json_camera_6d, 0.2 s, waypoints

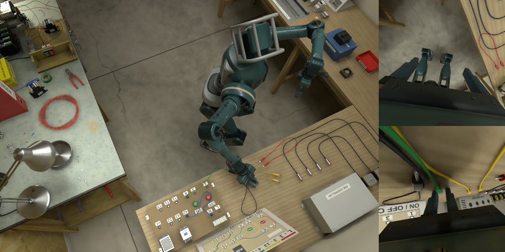R 368 326 1515, 62 65 45, 56 -76 33, 19. L 609 -217 1497, -1 40 92, -34 86 -38, 110. Base. Camera 1532, 1 -40 -92
{"right": {"position": [0.368, 0.326, 1.515], "rotation": [-0.556, -0.049, 0.830, 0.558, -0.762, 0.329], "gripper": 0.019}, "left": {"position": [0.609, -0.217, 1.497], "rotation": [0.941, 0.316, -0.125, -0.339, 0.863, -0.375], "gripper": 0.110}, "base": [0.000, 0.000, 0.000]}

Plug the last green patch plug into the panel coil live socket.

{"right": {"position": [0.365, 0.324, 1.515], "rotation": [-0.556, -0.048, 0.830, 0.558, -0.762, 0.329], "gripper": 0.027}, "left": {"position": [0.609, -0.217, 1.497], "rotation": [0.940, 0.316, -0.126, -0.340, 0.863, -0.375], "gripper": 0.110}, "base": [0.000, 0.000, 0.000]}
